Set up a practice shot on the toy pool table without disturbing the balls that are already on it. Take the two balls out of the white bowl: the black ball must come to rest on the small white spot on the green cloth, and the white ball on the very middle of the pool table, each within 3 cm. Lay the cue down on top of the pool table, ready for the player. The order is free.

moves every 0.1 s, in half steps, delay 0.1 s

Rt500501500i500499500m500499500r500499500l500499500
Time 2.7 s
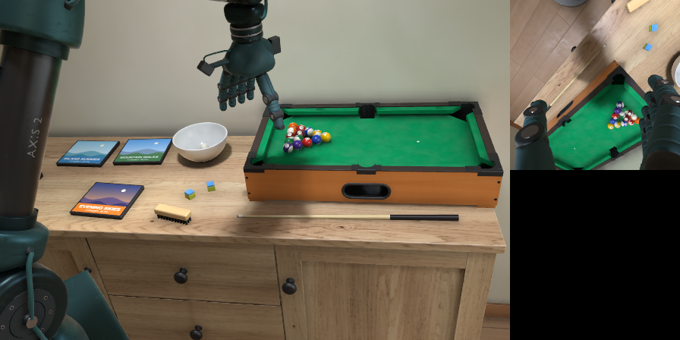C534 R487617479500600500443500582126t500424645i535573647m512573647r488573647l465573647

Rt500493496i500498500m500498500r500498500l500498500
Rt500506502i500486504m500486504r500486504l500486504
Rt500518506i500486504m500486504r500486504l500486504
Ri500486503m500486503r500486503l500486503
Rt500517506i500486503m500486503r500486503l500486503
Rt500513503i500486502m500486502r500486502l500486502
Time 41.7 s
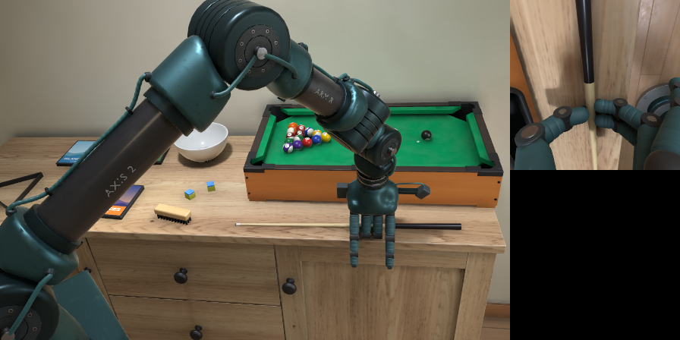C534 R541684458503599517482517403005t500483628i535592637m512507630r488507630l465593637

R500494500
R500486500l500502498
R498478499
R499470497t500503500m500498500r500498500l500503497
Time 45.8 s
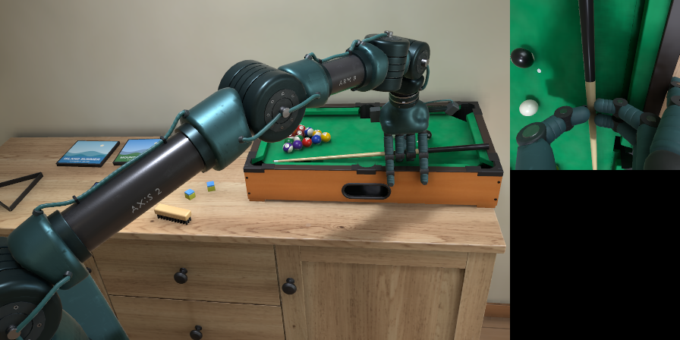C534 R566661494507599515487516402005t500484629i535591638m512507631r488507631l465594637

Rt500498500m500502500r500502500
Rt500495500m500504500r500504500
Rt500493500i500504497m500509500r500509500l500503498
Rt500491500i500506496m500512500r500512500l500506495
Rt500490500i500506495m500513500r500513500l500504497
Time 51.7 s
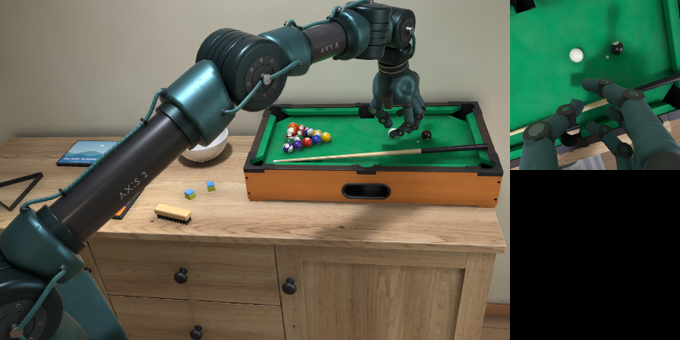C534 R564644500517596521591492460030t500475644i535492640m512523646r488522646l465492641

R499500513491442482500i500497497l500496496
R498498514491442481500i500497496l500497496
R500498513491442482500l500497496
R498500514491442482500i500498497l500497496
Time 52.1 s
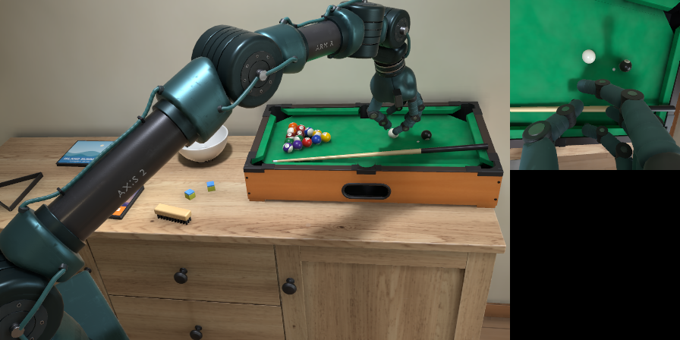C534 R564644503520595522598479499030t500475644i535488636m512523646r488522646l465488635

R498502514489442482500i500498496l500497496
R499500513490442480500l500498496
R499498513490442480500i500498496l500498496
R499498513490444480500i500498496l500498496
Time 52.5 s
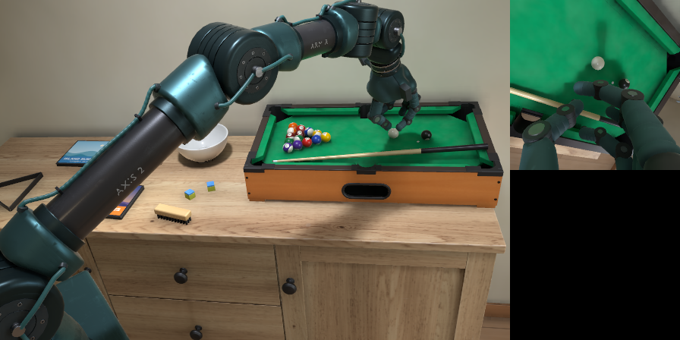C534 R564644505523594524587469538030t500475644i535485631m512523646r488522646l465485630

R496498514487444481500i500498496l500498496
R498498514487444481500i500498496l500498496
R499498513487444481500i500498496l500498496
R499500513488442479500i500499496l500499496
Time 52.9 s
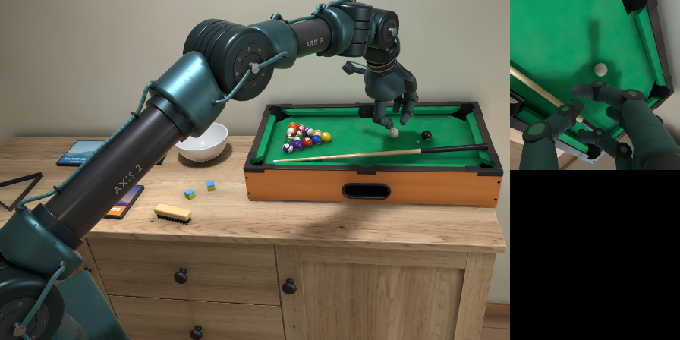C534 R563644508526593526562463570030t500475644i535483626m512523646r488522646l465482625

R499500513486444478500i500499496l500499496
R498500514486444478500i500499496l500499496
R498500514486446478500i500499496l500499496
R499498513484444477500i500499496l500499496
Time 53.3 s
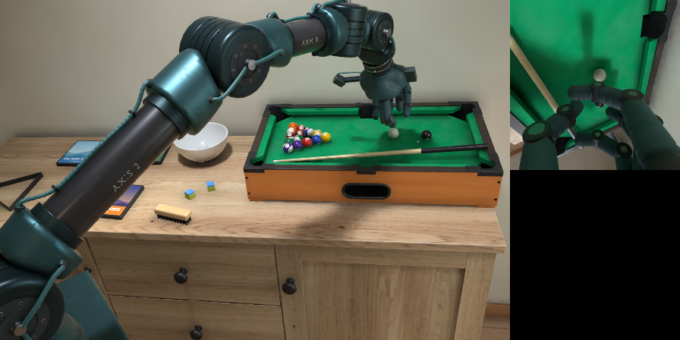C534 R563644511529591528525464590030t500475644i535481621m512523646r488522646l465481620

R499498513484444477500i500499496l500499496
R499500513483444479500i500499496l500499496
R499500513483446479500i500499496l500499496
R498500514482446476500i500499496l500499496
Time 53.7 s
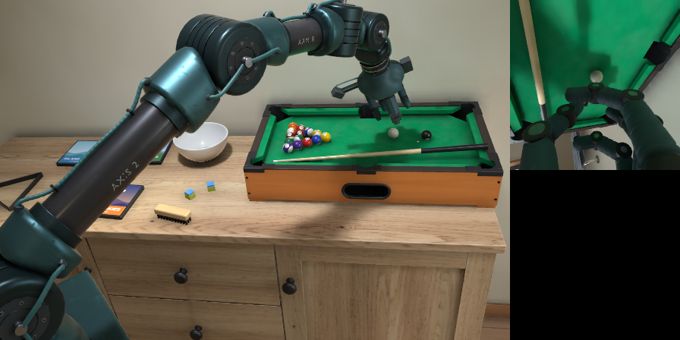C534 R563644513532590530485474595030t500475644i535480616m512523646r488522646l465480615

R498500514484448477500i500499496l500500496
R499500513485452480500i500500496l500500496
R498500508488462483500i500500496l500500496
R499498506491474487500i500500496l500500496
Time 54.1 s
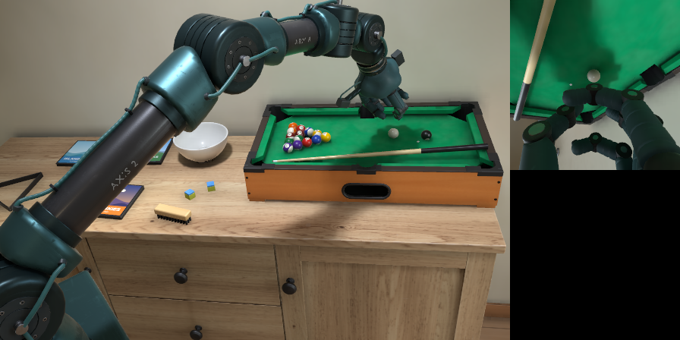C534 R563644516534588532451488586030t500475644i535479611m512523646r488522646l465479610

Ri500500496l500500497
R499500502498496499500
hold
hold
